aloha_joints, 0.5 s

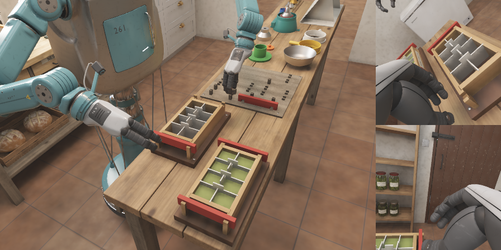R joints 23 60 -9 109 57 -47 50, 558 -341 1059, 37 51 -78, 92 -29 24, 30, tips 15 24 124, 24 70 125, 6 69 125. L joints 86 39 -99 91 105 -44 -39, 493 109 929, 1 1 -100, -18 98 1, 22, tips 15 -28 125, 24 -65 125, 7 -65 125. Torso joints 343. Base. Camera 939 -640 1479, -51 58 -63, 78 62 -6
[1.508, 0.685, -1.721, 1.582, 1.825, -0.773, -0.678, 0.23, 0.015, -0.028, 0.125, 0.024, -0.065, 0.125, 0.007, -0.065, 0.125, 0.403, 1.039, -0.160, 1.897, 0.996, -0.814, 0.866, 0.32, 0.015, 0.024, 0.124, 0.024, 0.070, 0.125, 0.006, 0.069, 0.125, 0.343, 0.000, 0.000, 0.000]

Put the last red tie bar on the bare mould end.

[1.399, 0.755, -1.585, 1.299, 2.008, -0.949, -1.096, 0.23, 0.015, -0.028, 0.125, 0.024, -0.065, 0.125, 0.007, -0.065, 0.125, 0.403, 1.040, -0.160, 1.898, 0.996, -0.815, 0.866, 0.31, 0.015, 0.025, 0.124, 0.024, 0.070, 0.125, 0.006, 0.069, 0.125, 0.343, 0.000, 0.000, 0.000]
